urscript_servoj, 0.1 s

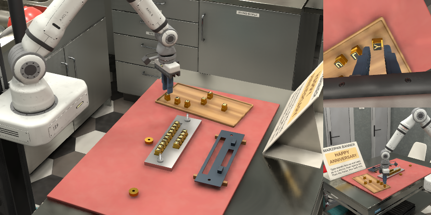R joints -46 37 110 -1 33 -9, 410 365 939, 1 -1 -100, -83 56 -1, 23. Torso joints 587. Base. Camera 1153 -1273 1982, -36 77 -53, 91 41 -2
servoj([-0.8101, 0.6504, 1.9167, -0.0187, 0.5733, -0.1542])
rq_move(201)
set_torso([0.587])
set_base([0.000, 0.000, 0.0000])

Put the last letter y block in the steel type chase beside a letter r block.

servoj([-0.8113, 0.6542, 1.9180, -0.0161, 0.5663, -0.1586])
